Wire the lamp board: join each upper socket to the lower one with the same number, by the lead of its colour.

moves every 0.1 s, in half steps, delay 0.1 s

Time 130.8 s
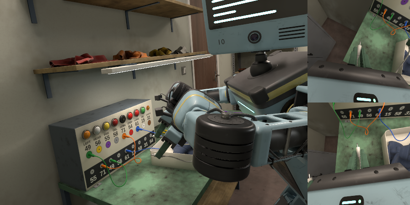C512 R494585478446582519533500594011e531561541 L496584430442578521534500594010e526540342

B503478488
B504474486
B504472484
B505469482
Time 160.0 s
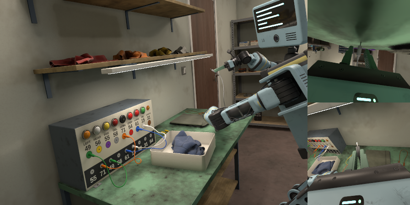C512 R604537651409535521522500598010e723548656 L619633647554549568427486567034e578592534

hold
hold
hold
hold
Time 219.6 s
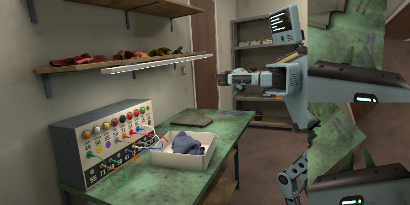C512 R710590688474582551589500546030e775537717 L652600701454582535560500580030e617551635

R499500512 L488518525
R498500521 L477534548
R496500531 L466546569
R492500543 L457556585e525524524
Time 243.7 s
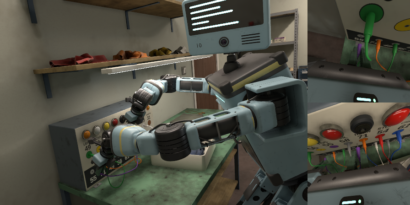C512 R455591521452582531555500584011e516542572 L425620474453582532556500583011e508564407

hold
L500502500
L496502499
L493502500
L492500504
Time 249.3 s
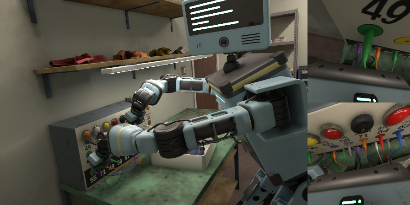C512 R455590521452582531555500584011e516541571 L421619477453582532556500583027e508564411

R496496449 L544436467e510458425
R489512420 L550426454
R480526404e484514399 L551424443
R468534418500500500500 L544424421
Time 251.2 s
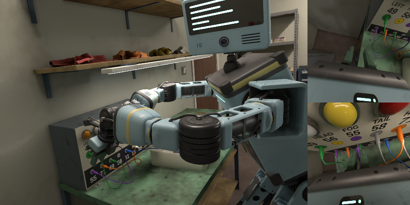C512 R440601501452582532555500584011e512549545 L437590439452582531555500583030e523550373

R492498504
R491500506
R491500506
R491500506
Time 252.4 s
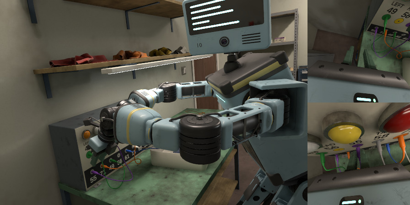C512 R436600504453582531555500584011e512550544 L438590439452582531555500583030e523550373

R481500514
R478502514
R474502516
R472502520
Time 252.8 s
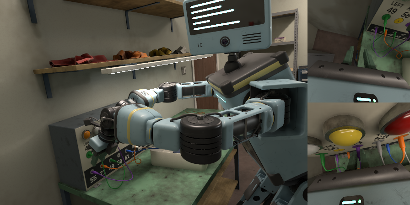C512 R435600504454583531555499584011e512550544 L438590439452582531555500583030e523550373

R474500516
hold
R496502502501500503500
hold
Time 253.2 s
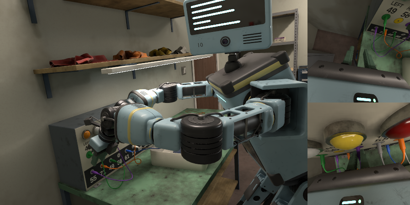C512 R435600505454583531555499584011e512550544 L438590439452582531555500583030e523550373

hold
hold
hold
hold
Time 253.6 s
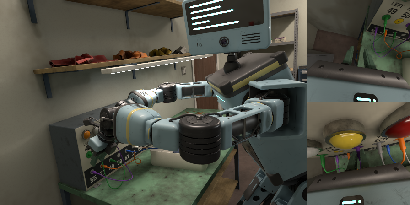C512 R435600505453583531555499584011e512550544 L438590439452582531555500583030e523550373

R497500501501500503500
R500500500501500503516
hold
hold
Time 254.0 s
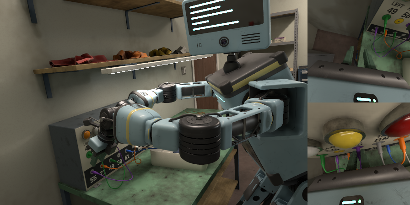C512 R435600505453582531555500584020e512550544 L437590439452582531555500583030e523550373

hold
hold
hold
R510488492 L509502508500496500500
R523476487 L520504516500488500500
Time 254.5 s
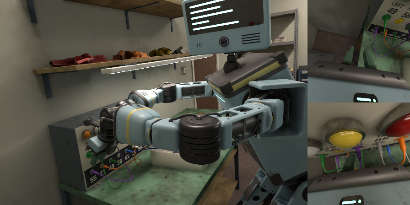C512 R435600504452582531555500584027e512550544 L438590439452582531554500584030e523550373

R545460487 L540506530500478500500
R564452495 L557508544500470500500
R571460527e505468568 L571510555499464502500
R574480562500500500500e510474599 L579514561499460502500
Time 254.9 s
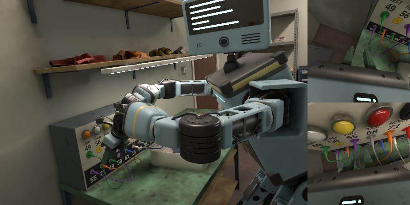C512 R448591504452582531554500584027e513544553 L450592448447582520536500593030e522549373

R576492590e518484616 L583514563502458501500
R580498600500500500503e527490620 L586514563502458501500
R579498604 L587514561500458500500
R579500604 L589516561501458498500
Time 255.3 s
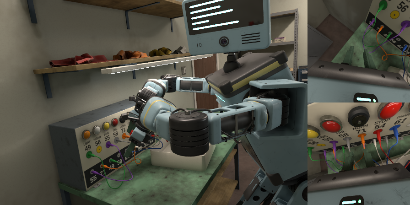C512 R462590521451582531554501584030e516541572 L466595460442582506510500599030e518549380

R575498599501502498500 L590514563501458498500e459502593
R568500589 L589514561500458500500e462498602
R550500565 L586512556500462500500e472478606
R531500540 L575510550500466500500e481458603
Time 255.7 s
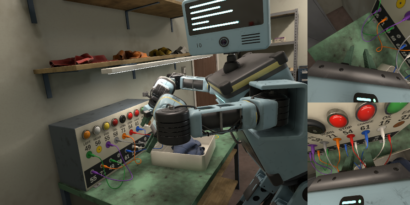C512 R478590541452582531555500584030e526542594 L485598472444582488480500598030e509549399

R514500519 L554508534500474500500e491454581
L534508521501484498500e498464549
L515502510503492499500e502476523
hold
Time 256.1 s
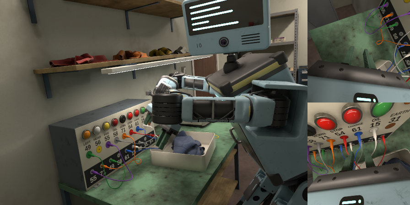C512 R480590544452582531555500584030e530542600 L496600479446582479464500593030e507540417

hold
hold
B499499497
B496496490
B492492478
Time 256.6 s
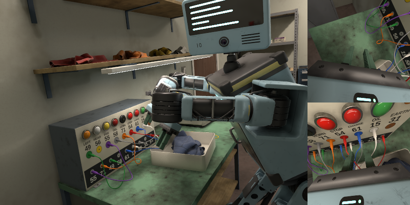C512 R481590545452582532555500583030e532542601 L496600480446582480464500593030e507540419

L503498502 B488488466
B484485455
B480482446
B477479438
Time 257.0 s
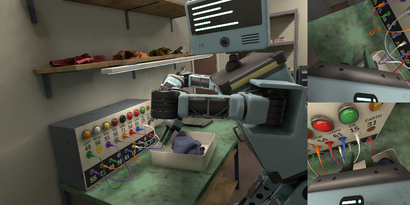C512 R491590561456582536563500578030e547542611 L500600494445582485473500596030e506540431

B474477431
B472476426
B471475423
B471474421
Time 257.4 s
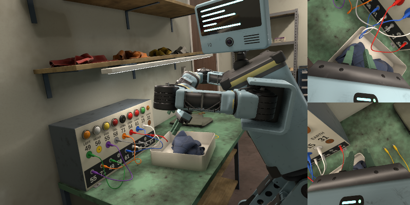C512 R525590595465582545579500562030e597542633 L519600528443582498496500600030e511540470

R501500498 B471474421
B472475423
B473476427
B475478433
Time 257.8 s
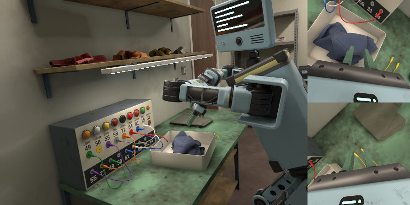C512 R567590621476582552591500542030e644542641 L545600558444582511519500598030e523540502

B478480440
B482483449
B485486459
B489490469
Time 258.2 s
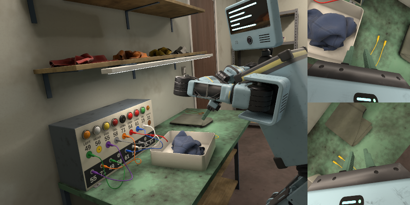C512 R600590633485582555597500526030e677542641 L568600575446582520535500594030e536540522

B493493481
B498497492
hold
hold
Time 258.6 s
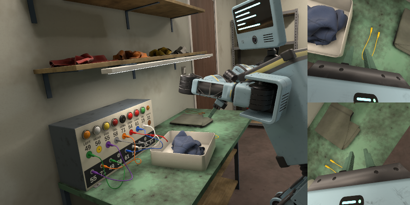C512 R610590636488582556598500521030e685542640 L575599579447582523540500592030e539540527

hold
hold
hold
hold
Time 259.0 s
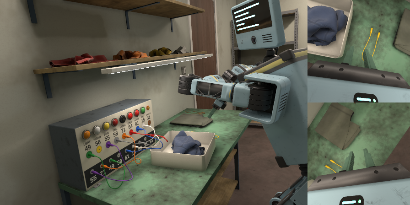C512 R610590636488582556598500521030e684542640 L575600579448582523540500592030e539540526

hold
L492506509
L480512523
L462524542
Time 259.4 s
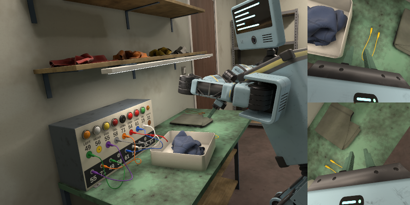C512 R610590636488582556598500521030e684542640 L573600580448582523540500592030e539541526

L445534560
L432542572e499522502
L427546579e504522508
L425548582500502500500e510528514
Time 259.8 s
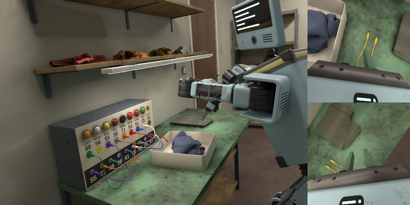C512 R610590636488582556598500521030e684542640 L561608593447582523540500592030e539546527

L427550579e514536519
L440552568e517538521
L455560552e520540521
L474554531
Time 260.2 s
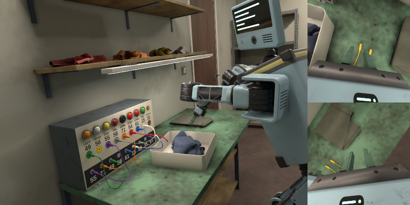C512 R610590636488582556598500521030e684542640 L547619609448582523540500592030e542554531

L488544514
L497534505
L501520503
hold
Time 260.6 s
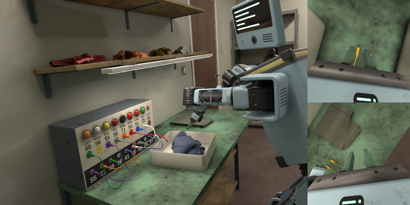C512 R610590636488582556598500521030e684542640 L544628612448582523540500592030e544558532

hold
hold
L498500499
hold
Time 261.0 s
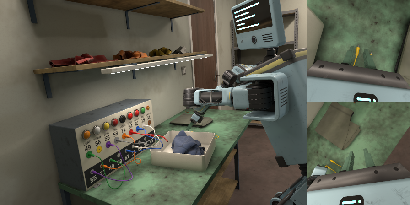C512 R610590636488582556598500521030e684542640 L544628612448582523540500591030e544559532

hold
hold
L502510501499500502500
L502520501
L502532501500502500500
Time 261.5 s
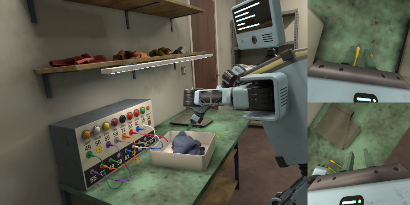C512 R610590636488582556598500521030e684542640 L544630612447582523540500591030e544560533

L500534500500502500500
L500534500
L502526501
L503518499e505504503
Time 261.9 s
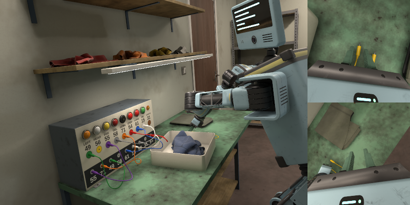C512 R610590636488582556598500521030e684542640 L544637612447582523541500591030e546564533

L500510500
hold
hold
L500500500500500500470
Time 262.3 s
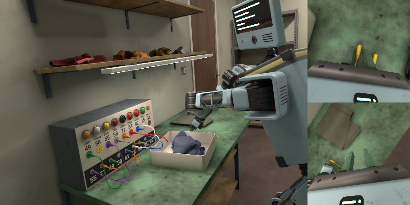C512 R610590636488582556598500521030e684542640 L545638612447582523541500591030e546564534

hold
hold
hold
hold
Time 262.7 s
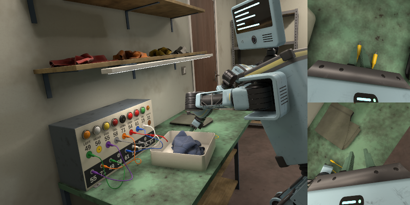C512 R610590636488582556598500521030e684542640 L544638612447582523541500591011e546564534

hold
R501510496491504499500 L500486500
R502522489481510497500 L500468500500502500500
R506538477463518494500 L504442501500508500500
R506552466447524493500 L512424503500516500500e481450489
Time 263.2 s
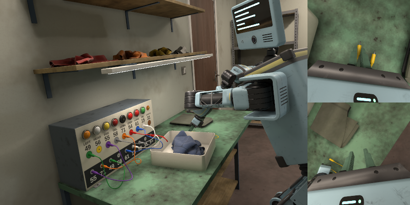C512 R610594633494590544599500513030e684544640 L545632612448582525544500590011e544561532

R500558457436530495500 L524416507501534503500e472442477
R495558451431534499500 L537420510502554504500e468444469
R489550449427534504500 L547420510505568503500e465444459
R483544447425534507500 L558418508505576503500e467446456
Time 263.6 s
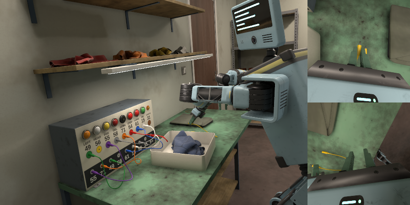C512 R609606623499600496599500489030e685555640 L552614614459580544573500569011e538548526

R474536449426534513500 L567414504505580503500e469448453
R469530453428534517500 L572416501506580502500e472456452
R462522460431534523500 L574416494507580500500e476456453
R459516468433534527500 L576416491507580500500
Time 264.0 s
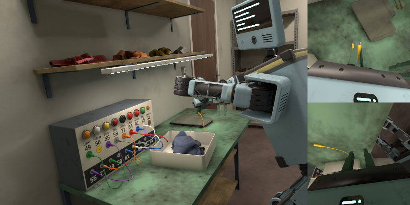C512 R602613613480583448593500464030e690568639 L567596613489577563599500516011e532538516

R462514477443530527500 L575418486506578499500
R467516485455524523500 L574420480507576497500
R471522485470516516500 L570408475505572496500
R474530482483510510500 L568390471505568496500
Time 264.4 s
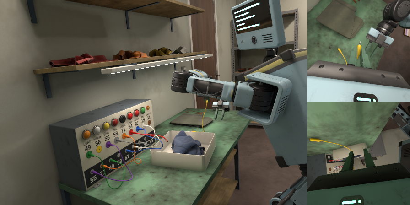C512 R596616609458558430586500448030e694579637 L581580610522574564595500468011e529533510

R477530477491504506500 L561376471503560495500
R481530475e483514493 L548370475502546497500e510476507
R485522480 L534378482502528497500e516462508
R490512486 L518396491501512498500e517460507
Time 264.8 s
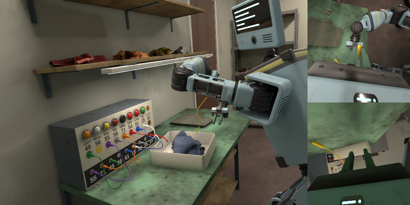C512 R591623604454553428584500446030e691585634 L594550604547571553574500433011e531527509

R495508489 L505420496e514470505
L500438500e514472505
L502454501
L500472500500500500500
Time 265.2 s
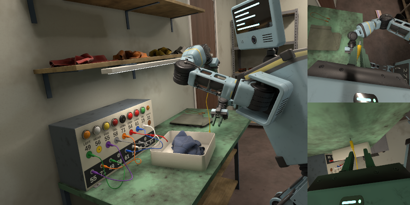C512 R590624603454553428584500446030e691585634 L595536603548571552573500432011e534521510

hold
L499506502
L499514502
L500516500
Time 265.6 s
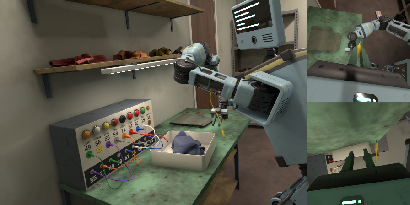C512 R590624603454553428584500446030e691585634 L595536603548571552573500432011e534522510

L500512500
L500512500
L500512500
L500512500
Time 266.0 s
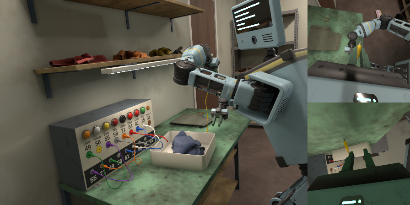C512 R590624603454553428584500446030e691585634 L595539603548571552573500432011e533523510

L500510500
L500510500
L500512500
L500512500
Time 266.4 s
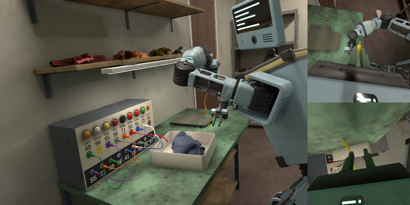C512 R590624603454553428584500446030e691585634 L595541603548571552573500432011e532524510

L500508500
L500504500
hold
hold
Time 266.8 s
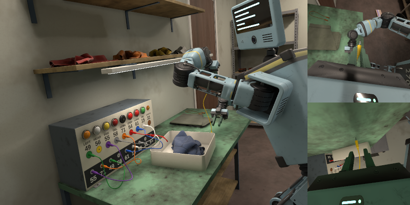C512 R590624603454553428584500446030e691585634 L595542603548571552573500432011e532525510

hold
hold
hold
hold
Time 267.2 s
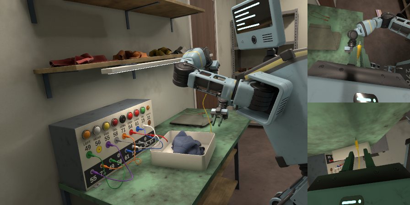C512 R590624603454553428584500446030e691585634 L595542603548571552573500432011e532525510

hold
R491506492501500498504
R482516483501500496500
R476526474501500491500
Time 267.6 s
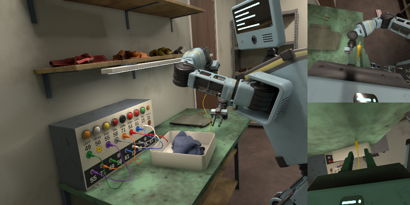C512 R588625601455554429584499446034e689586633 L595542603548571552573500432011e532525510

R471532471502500489500
R470534470502500489500
R470532473501500488500
R475522476501500491500
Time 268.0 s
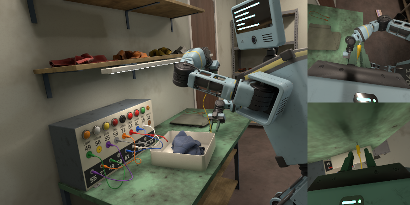C512 R582632595460558429584492446034e680588631 L595542603548571552573500432011e532525510

R481512478
R490506483501500498500
R495502489
R497500498
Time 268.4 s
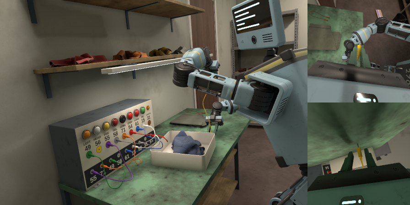C512 R579634592461559429584491446034e676589630 L595542603548571552573500432011e532525510

R498500499
hold
R500500500500500500466
hold
hold
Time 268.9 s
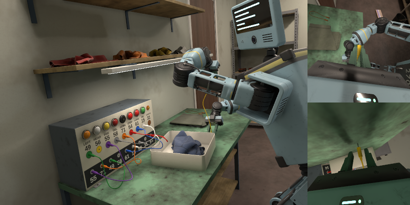C512 R579634592461559429584491446034e676589630 L595542603548571552573500432011e532525510

hold
hold
hold
hold
hold
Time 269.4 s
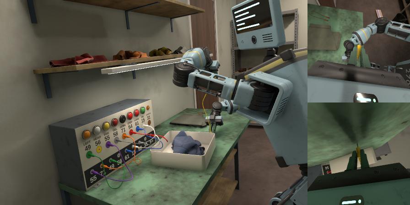C512 R579634592461559429584491446011e676589630 L595542603548571552573500432011e532525510

R500482500 L490506493500496500500
R500460500 L477516484499490502500e487496472
R500430500 L457532471498480503500e479494449
R503408499503498499500 L440546457495470504500e472496430
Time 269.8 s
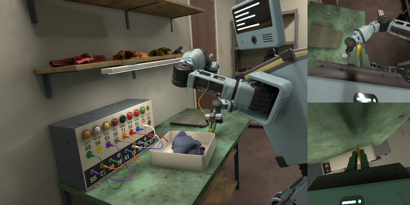C512 R579626592461559429584491446011e677585632 L590546600543572555579500438011e529524504

R506398499512492493500 L424556444493464503500
R510400500525482488500e469412520 L416560438493460503500
R513420502542472480500 L413564436492458504500
R516440508556464478500 L414562434492458504500
